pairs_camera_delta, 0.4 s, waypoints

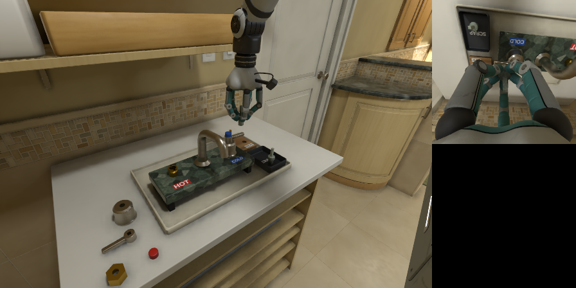R 81 -90 675, 0 87 50, -97 -12 19, 18, tips 0 -16 145, 16 -5 146, 11 14 147, -10 14 146, -16 -5 146. Base. Camera 469, 0 -86 -51

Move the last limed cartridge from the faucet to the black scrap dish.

position x=+73 y=+36 z=+57 rotation rx=+0.1 ry=-1.4 rz=-1.0 grip=-7 thumb thumb_x=+0 thumb_y=+22 thumb_z=-14 index index_x=-32 index_y=+13 index_z=-25 middle middle_x=-24 middle_y=-30 middle_z=-28 ring ring_x=+22 ring_y=-27 ring_z=-26 little little_x=+31 little_y=+12 little_z=-24
